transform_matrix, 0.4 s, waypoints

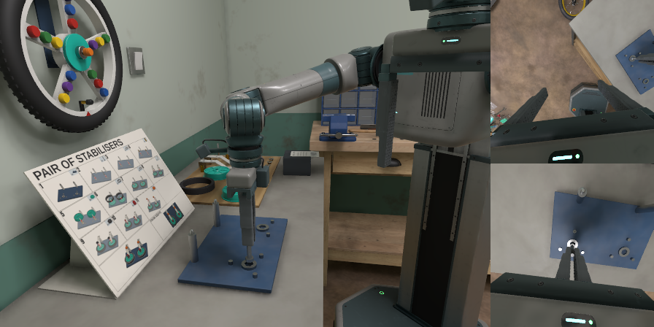R 665 -17 84, 0 0 -100, -69 -72 0, 8. L 563 301 304, 0 0 -100, 26 -97 0, 128. Base. Camera 978 519 442, -48 -83 -29, -86 51 -4
right matrix: 0.720 -0.693 0.001 0.665 -0.693 -0.720 -0.002 -0.017 0.002 0.001 -1.000 0.084; gripper: 0.008
left matrix: 0.966 0.258 0.002 0.563 0.258 -0.966 0.002 0.301 0.002 -0.001 -1.000 0.304; gripper: 0.128
base: 0.000 0.000 0.000

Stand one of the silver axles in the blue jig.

right matrix: 0.721 -0.693 0.002 0.666 -0.693 -0.721 0.002 -0.019 0.000 -0.003 -1.000 0.081; gripper: 0.000
left matrix: 0.966 0.258 0.002 0.563 0.258 -0.966 0.004 0.300 0.002 -0.003 -1.000 0.304
base: 0.000 0.000 0.001
